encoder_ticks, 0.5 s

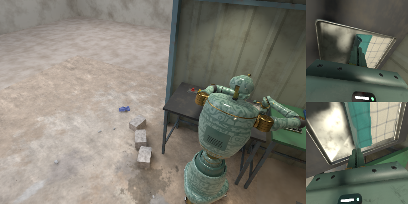R joints 93 47 -85 110 -141 94 -67, 554 -198 89, 33 6 -94, 92 21 34, 2. L joints 90 10 -84 98 100 -121 49, 515 -7 89, 34 6 -94, 91 21 35, 2. Torso joints 243. Base. Camera -1156 -164 1206, 64 47 -60, 61 -80 2
3101,2588,1085,3301,447,3119,1282,2,3077,2158,1093,3165,3189,671,2607,2,243,0,0,2048

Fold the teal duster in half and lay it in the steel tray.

2999,2677,1049,3455,328,3057,1403,0,3025,2139,993,3266,3114,674,2752,0,243,0,0,2048
